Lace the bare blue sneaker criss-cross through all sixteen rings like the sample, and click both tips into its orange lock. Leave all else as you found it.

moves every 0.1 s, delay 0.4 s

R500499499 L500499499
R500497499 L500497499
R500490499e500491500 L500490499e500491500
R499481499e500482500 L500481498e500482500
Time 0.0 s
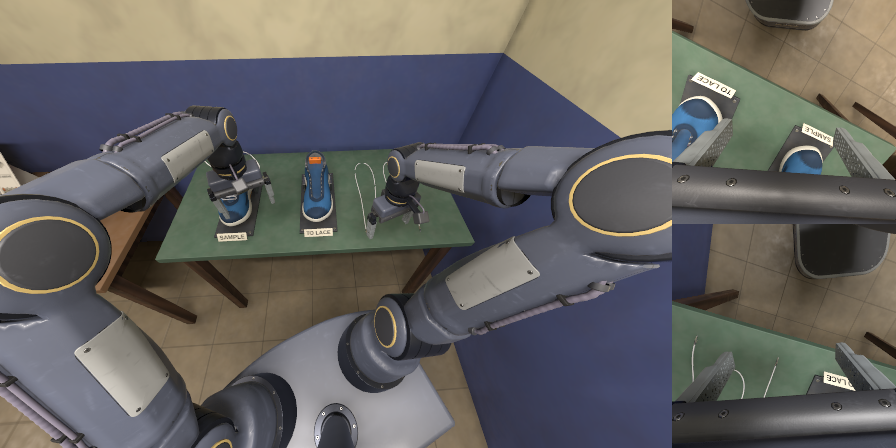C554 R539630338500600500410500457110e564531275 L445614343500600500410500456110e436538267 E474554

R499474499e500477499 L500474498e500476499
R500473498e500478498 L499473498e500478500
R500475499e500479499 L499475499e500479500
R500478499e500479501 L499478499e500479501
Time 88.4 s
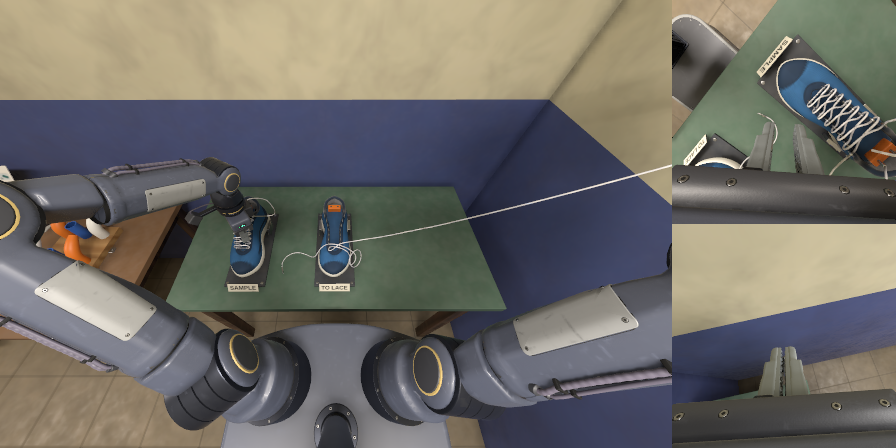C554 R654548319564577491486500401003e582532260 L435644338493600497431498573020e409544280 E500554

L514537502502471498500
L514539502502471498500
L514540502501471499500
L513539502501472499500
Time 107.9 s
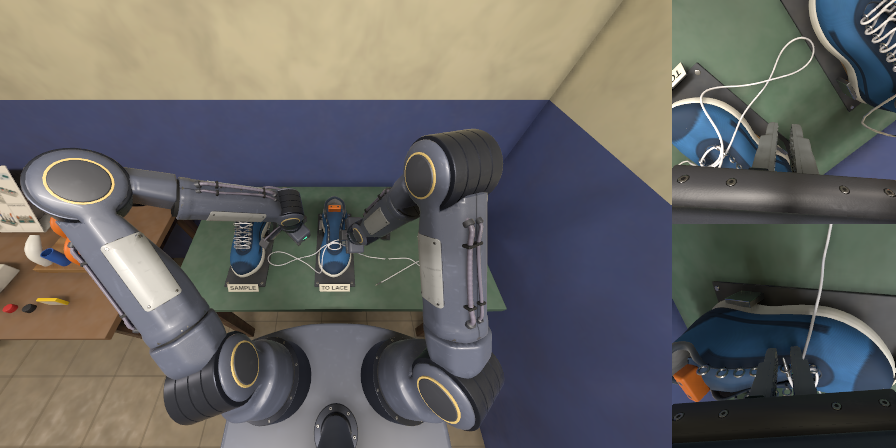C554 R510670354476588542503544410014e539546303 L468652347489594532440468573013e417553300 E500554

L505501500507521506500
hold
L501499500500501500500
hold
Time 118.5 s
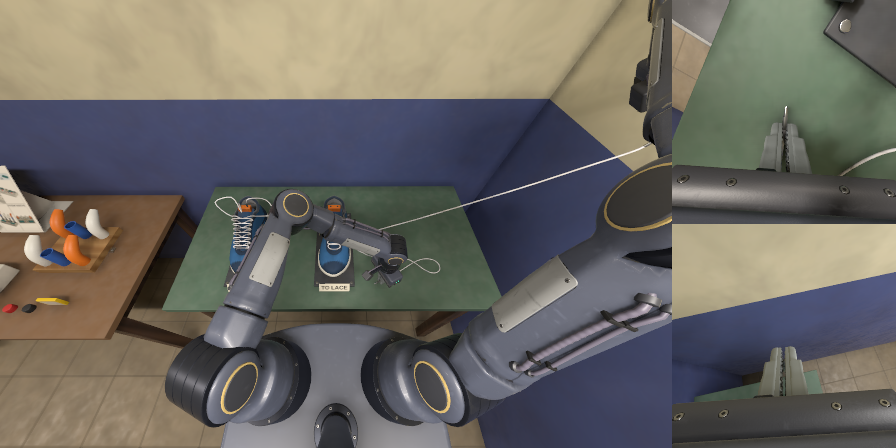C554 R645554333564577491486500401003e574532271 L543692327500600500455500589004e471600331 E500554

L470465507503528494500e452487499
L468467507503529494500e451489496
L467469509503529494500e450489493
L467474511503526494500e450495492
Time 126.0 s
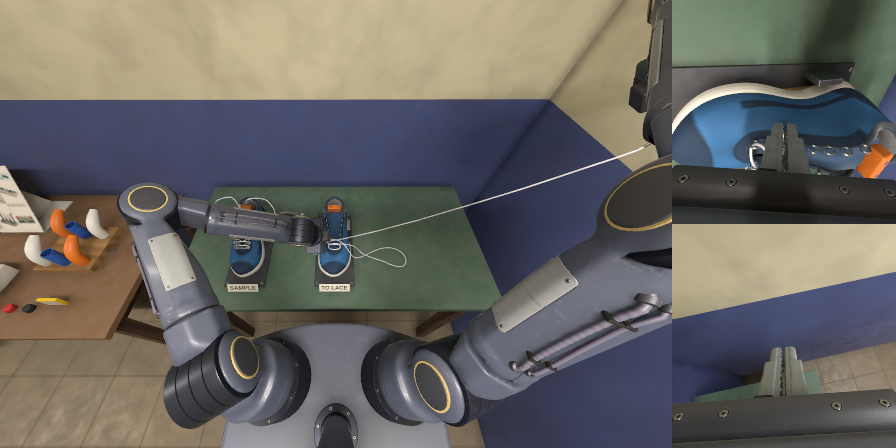C554 R645554333564577491486500401003e574532271 L490670354522588543498456590003e407586318 E500554

R500500499 L468512488480490507500
L465515487480490507500e495505498
L463518487482492507500e492510498
L460522487486493506500e487512495
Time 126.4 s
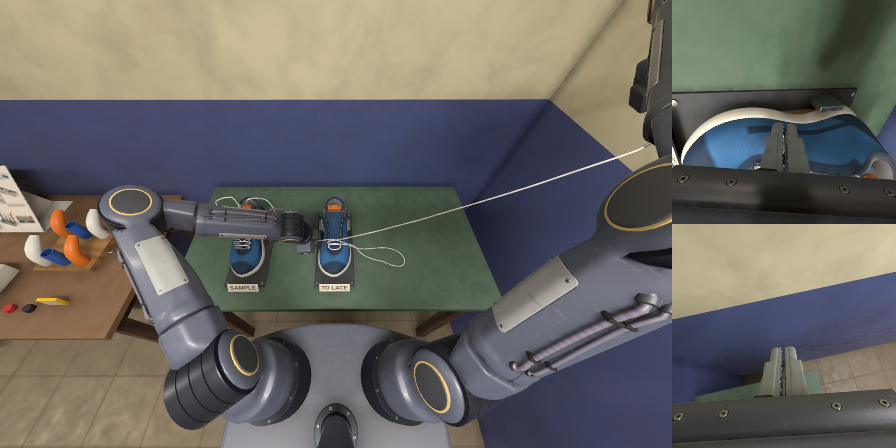C554 R645553333564577491486500401003e575532272 L479673352515593533494468595003e403583313 E500554

L462523489490495504500e485513493
L467526491495497502500
L476527493498499501500
L493527497
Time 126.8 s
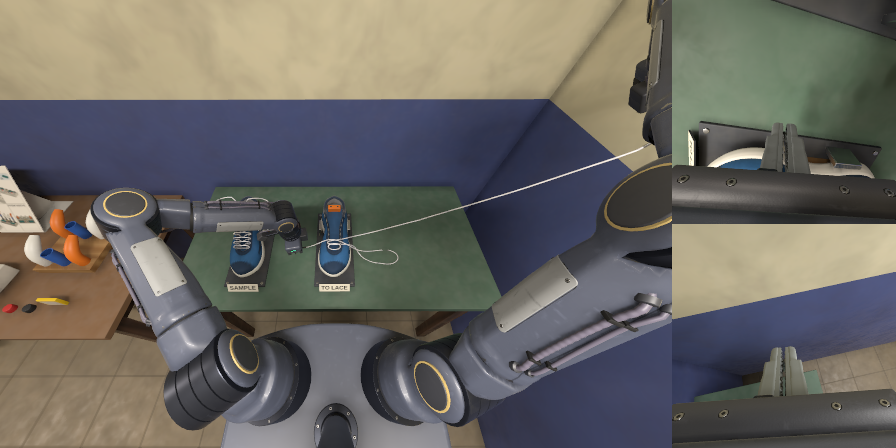C554 R645554333564577491486500401003e575532271 L465679348503600507483493598003e400586312 E500554

L506525501
L509518502
L504510500500500500517
L501504499
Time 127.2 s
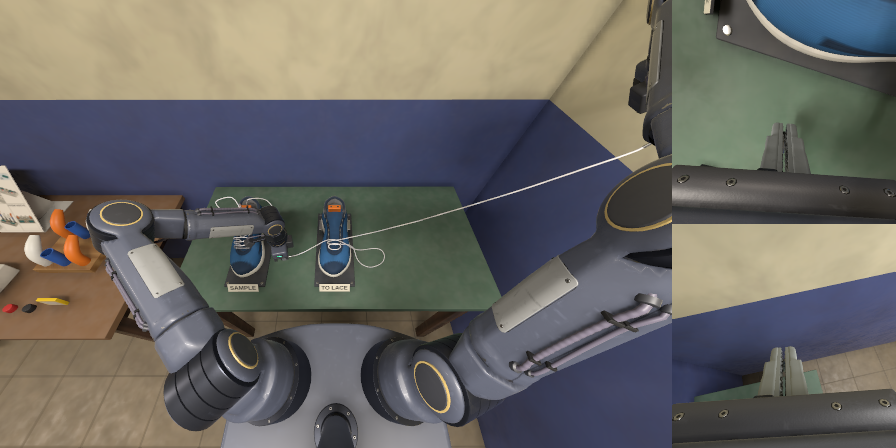C554 R645554333564577491486500401003e575532271 L453690344500600500479500598003e396592311 E500554

L500501499
hold
hold
hold
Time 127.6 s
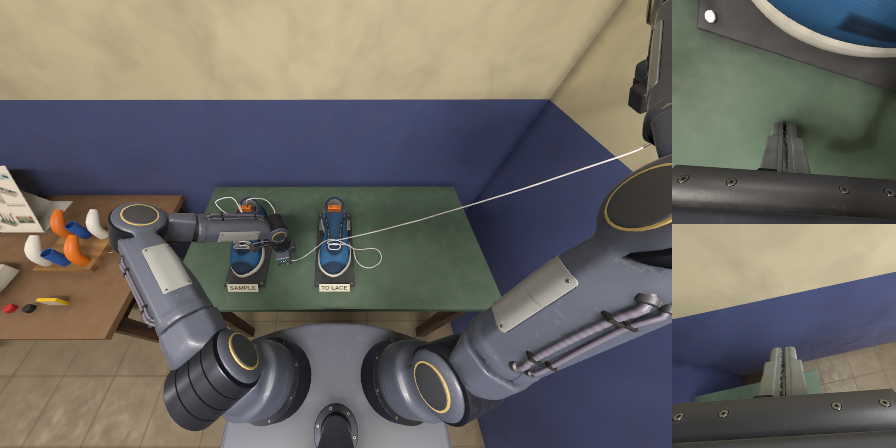C554 R645554333564577491486500401003e575532271 L455697345500600500479500598003e398596313 E500554

L501499499
L506499500
L513499502e507506507
L517500503
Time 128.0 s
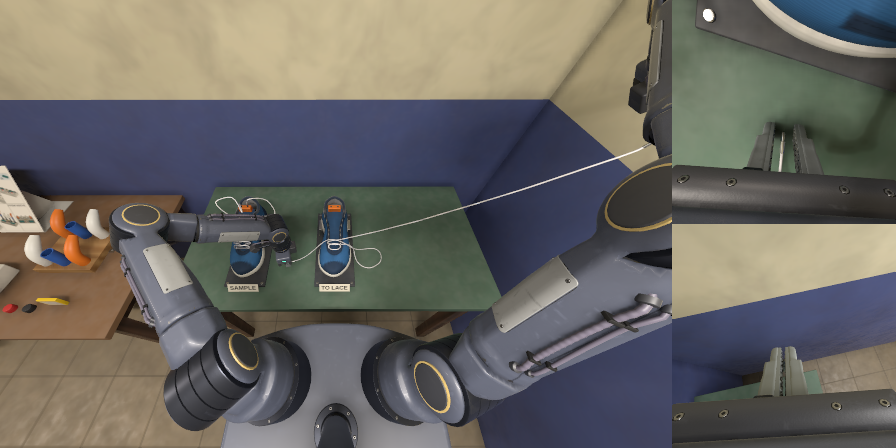C554 R645554333564577491486500401003e575532271 L455698345500600500479500598020e398596313 E500554

L516500503
L509499501
L504499500
hold
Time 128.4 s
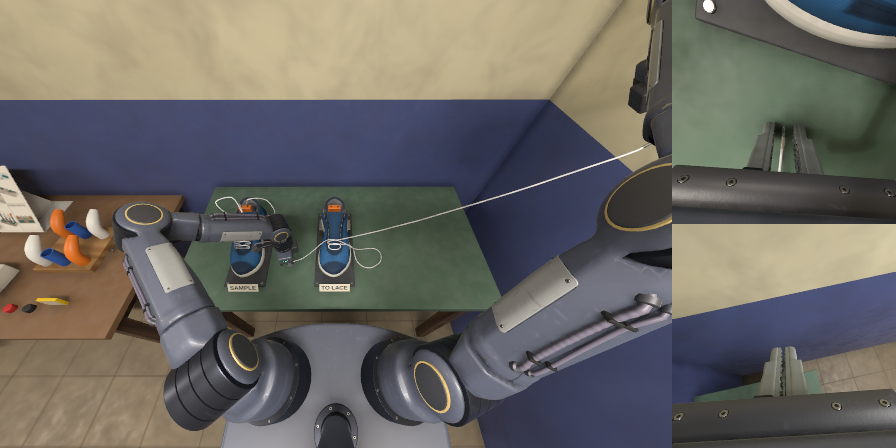C554 R645554333564577491486500401003e575532272 L459698346500600500479500598020e401597316 E500554

hold
L500500499500499500500
L501501499500498500481
hold
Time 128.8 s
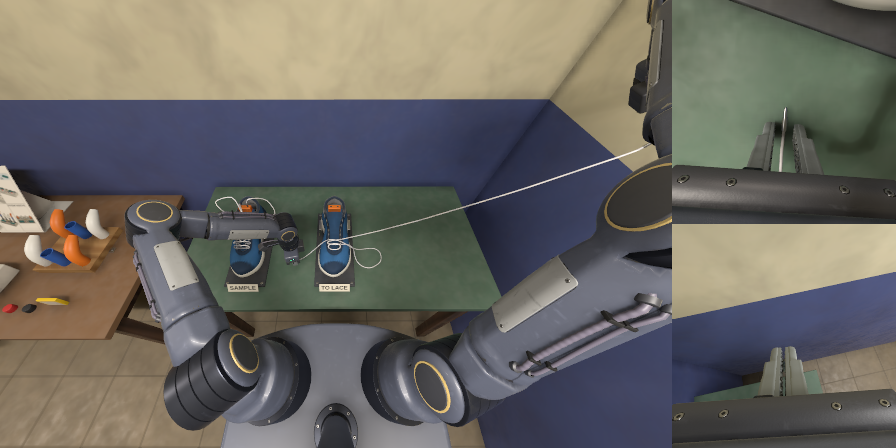C554 R645554333564577491486500401003e575532271 L462698346500600500479500598020e402598317 E500554

hold
hold
hold
hold
hold
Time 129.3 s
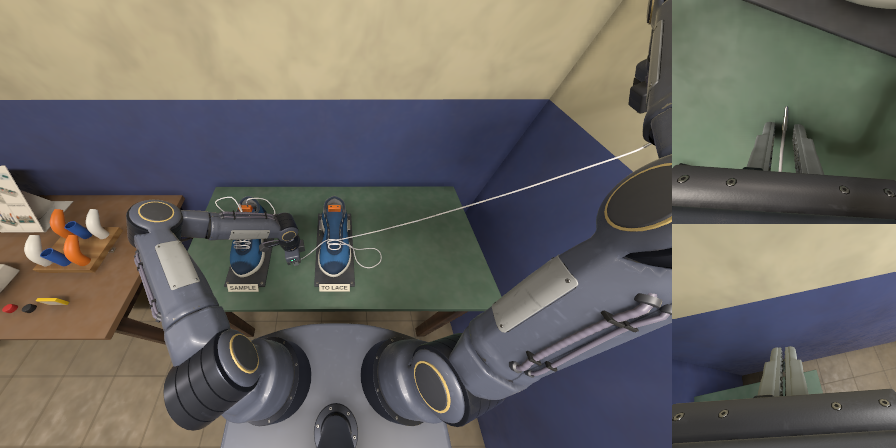C554 R645554333564577491486500401003e575532271 L463698346500600500478500597013e403598318 E500554

hold
L494475498
L487450496e487465481
L482437495e485459474
L481439494500501501500e487460472
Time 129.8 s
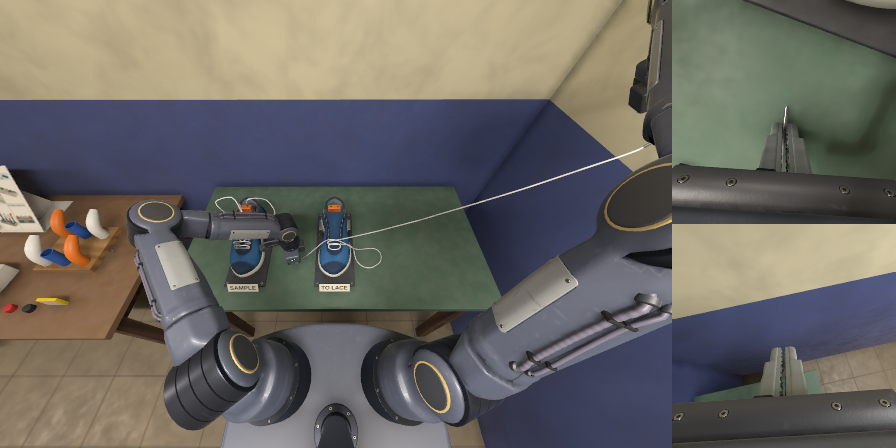C554 R645554333564577491486500401003e575532271 L463698346500600500478500597004e403598318 E500554

L479440495499502503500e490461471
L477441495499502503500e493463470
L474442496499502504500e495465468
L472444496499502505500e498467469
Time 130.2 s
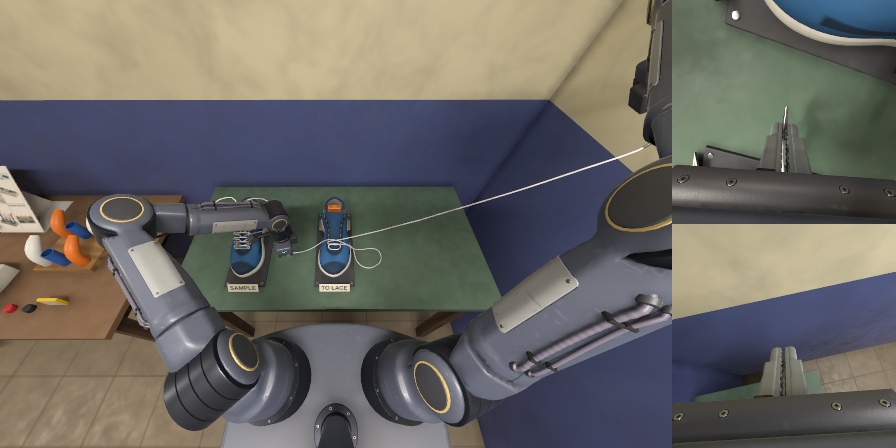C554 R645554333564577491486500401003e575532271 L457676345500600501478499598004e397582308 E500554

L470444497499503506500e500469470
L469445498499503506500e502472471
L468445498498503506500e504475472
L467444497498503507500e506476473
